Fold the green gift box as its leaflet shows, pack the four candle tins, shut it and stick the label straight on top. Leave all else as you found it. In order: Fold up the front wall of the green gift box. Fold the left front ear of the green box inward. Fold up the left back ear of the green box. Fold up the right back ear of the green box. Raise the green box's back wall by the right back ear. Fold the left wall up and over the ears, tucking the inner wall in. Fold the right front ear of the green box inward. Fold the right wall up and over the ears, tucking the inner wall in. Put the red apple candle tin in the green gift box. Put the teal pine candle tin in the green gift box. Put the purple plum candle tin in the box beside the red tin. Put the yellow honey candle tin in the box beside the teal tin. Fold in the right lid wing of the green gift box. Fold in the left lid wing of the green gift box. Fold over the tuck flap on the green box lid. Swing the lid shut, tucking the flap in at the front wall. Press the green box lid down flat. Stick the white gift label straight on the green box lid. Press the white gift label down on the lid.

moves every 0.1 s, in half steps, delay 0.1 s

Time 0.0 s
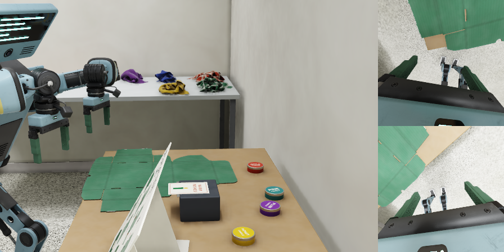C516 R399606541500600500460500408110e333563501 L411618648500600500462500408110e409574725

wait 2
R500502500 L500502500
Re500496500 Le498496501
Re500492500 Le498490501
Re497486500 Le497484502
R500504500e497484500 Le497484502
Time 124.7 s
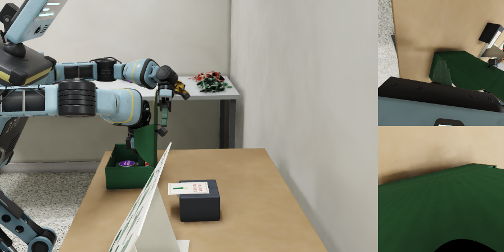C516 R458639590506600500502500400000e425560522 L475616646495579439506440420000e409570713

hold
hold
hold
L504502502
hold
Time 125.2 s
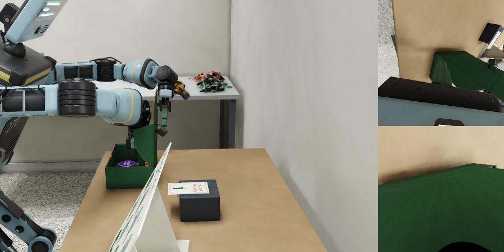C516 R458639590506600500502500400000e425560522 L475616646496580440506440420000e409570713

hold
L496508460484500502500
L487514429471500502500
R500520500 L467510449479500496500
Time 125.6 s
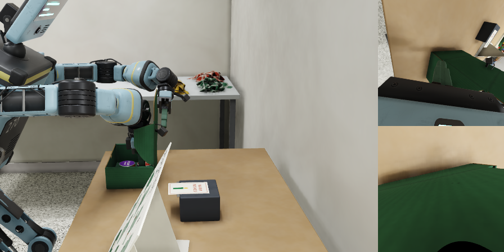C516 R458639590506600500502500400000e425560522 L474618640495575434507434425000e409572713

L452500487493500485500e462498548
R500520500500500500500 L445496495499500480500
L444496481499500480500
L453494463498500478500
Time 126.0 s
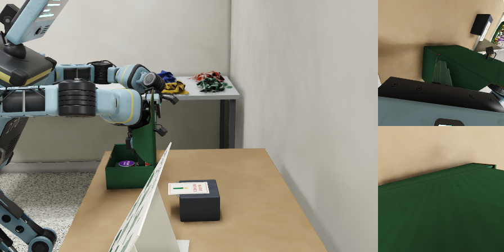C516 R458639590506600500502500400000e426561522 L464618635504571430499430429000e403574720

L465494453500502477500
L485494446499502480500
L502496442496502482500
L518498442495502484500
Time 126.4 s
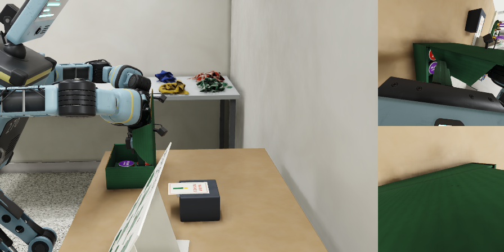C516 R458639590506600500503500400000e426561522 L459616626515569429487430429000e400573723

L531500450494502487500
L543502461496502488500e528504468
L547506473497502490500
L543508484
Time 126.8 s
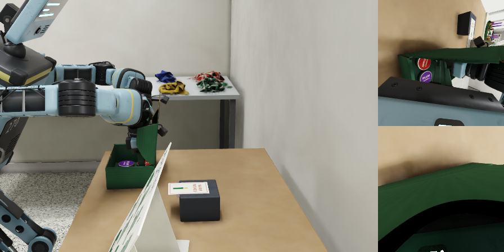C516 R458639590505600500502500400000e426561522 L465616616521565427479430432000e405575717

L533508489
L521506494
R498520497
hold
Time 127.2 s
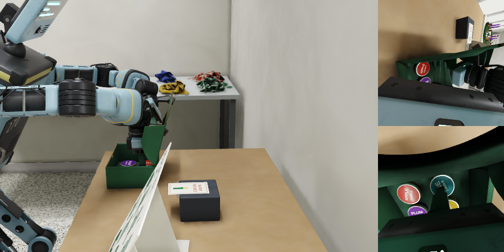C516 R459639590506600500502500400000e426561523 L470616614522564426478430433000e408576713

hold
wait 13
L498504504
L471494525504498505500
L444486555507496509500
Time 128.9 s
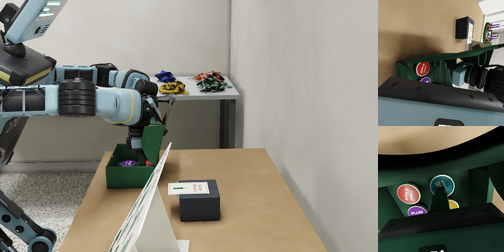C516 R459639590506600500502500400000e425560522 L470616614522564426478429433000e408576714

L443488579516496510500
L450500588525494509500e450464553
L449506574531492504500e457460542
L441508552533492499500e468464528
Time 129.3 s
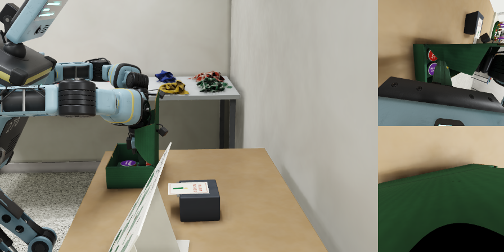C516 R459639590506600500502500400000e425560522 L459614629520573434484436425000e398570725

L436508535534490498500
L438508529533490497500
L462504517522496498500
L489502506
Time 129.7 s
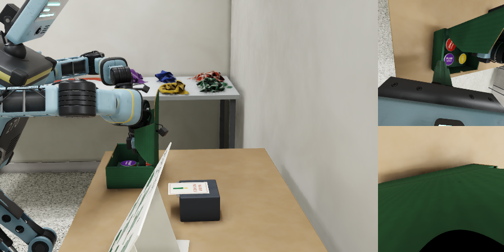C516 R459639590506600500502500400000e426561522 L445615638526586455489457411000e393564729

hold
hold
R499518496498500488500 L506482501499514493510
R502518496500500474500 L509460505500528487516
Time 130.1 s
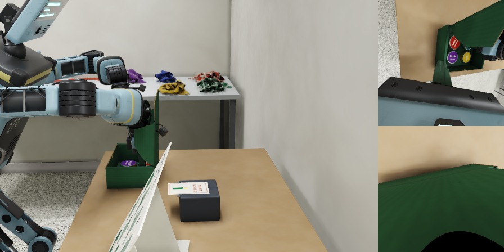C516 R459639590506600500502500400000e426561522 L444615639526587458489460409000e393563729

R503516498501500469500 L511452507499534486500
R505516496501500469500 L513454507499536486511
R508514497501500469500 L515454506499536483500
R508514497499500470500 L512454506499534483508e492486503
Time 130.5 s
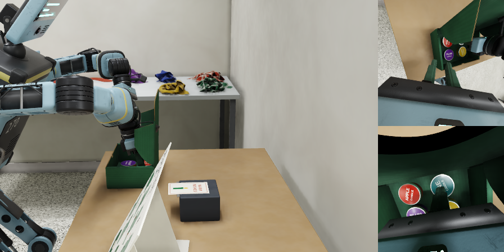C516 R459638590527596501502500400000e425557520 L445606640524584452464462415024e390562731

R506514498501500482500 L511454507500534484500
L512454506500534484508
R505516496500500500500 L512456506499534486500
L512454506499534486507
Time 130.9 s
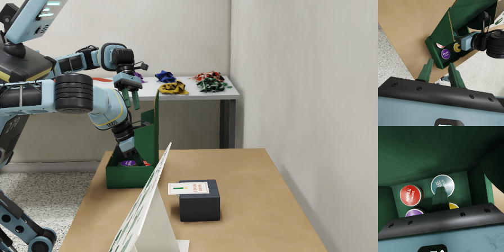C516 R460638590541591501502500400000e425556520 L447595642521582446439468428040e389559732

L511454507500534484500
L512456506500536484506
L520458499499536483500
L528460490498534484503e525488480
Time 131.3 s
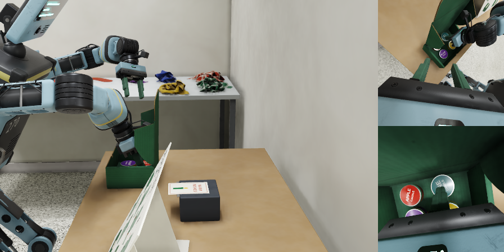C516 R460638590541591501502500400000e425556520 L449585643516579441419476447053e390558731

L538464477499534486500
L549466466498534484500
L560472457498534484500
L567470452496534485500
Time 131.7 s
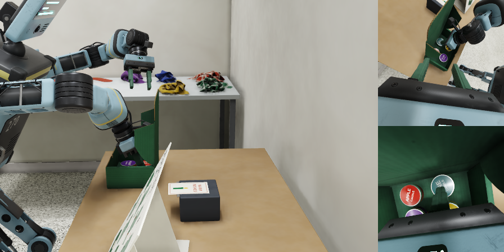C516 R460638590541591501502500400000e425556520 L457576639509577437406486470056e398556724

L569472448496534485500
L564474452496532485500e556486425
L540486470498518488500
hold
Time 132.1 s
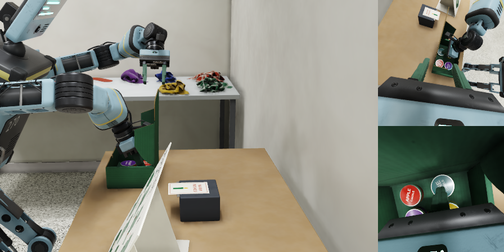C516 R460638590541591501502500400000e425556520 L470570628500574433400496496056e412554708

hold
L501502502500500500500
hold
L505506496498500501497
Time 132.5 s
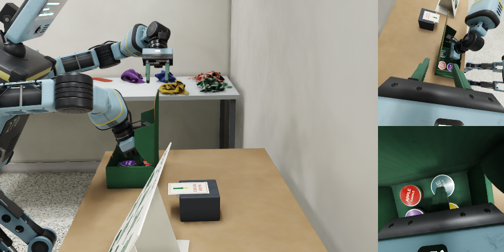C516 R460638590541591501502500400000e425556520 L472569627500574433400499498056e413554706

L505522483500500503500
L506540469501500504495
L507548461501500504500
L506550459500500503470
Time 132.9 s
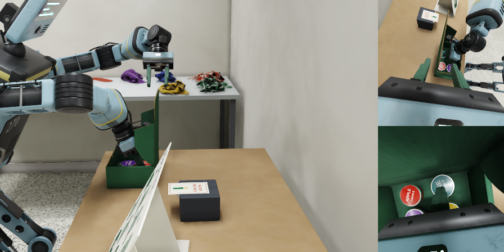C516 R460638590541591501502500400000e425556520 L472573623499574433400497498051e414556704

L503556459500500503500e512520483
L502558460e510520484
L502538473e507514489
hold
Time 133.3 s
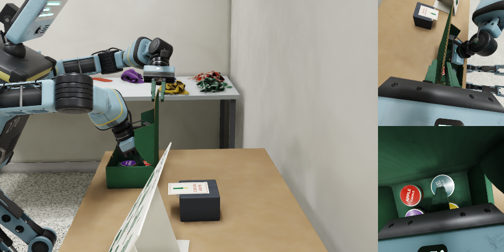C516 R460638590541591501502500400000e425556520 L472584616497574433400495499021e417561700

L503504500
L503502500500500500479
L503502500
hold
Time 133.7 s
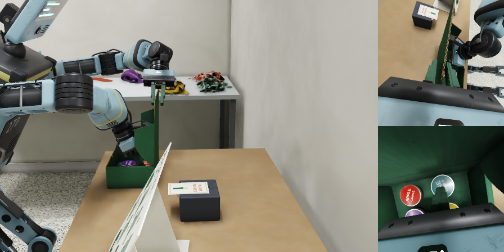C516 R460638590541591501502500400000e425556520 L472587613497574433400495499019e417561700

hold
L503502500500500497500
L503502500500500484500
L501502502500500472500
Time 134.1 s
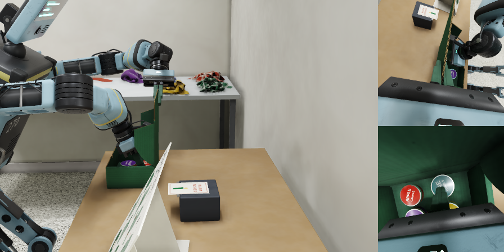C516 R460638590541591501502500400000e425556520 L472587613498574433400496498003e417561700

L498504501500500464500
L500504500500500464500
L501506502500500464500e481496531
L501506502500500462500
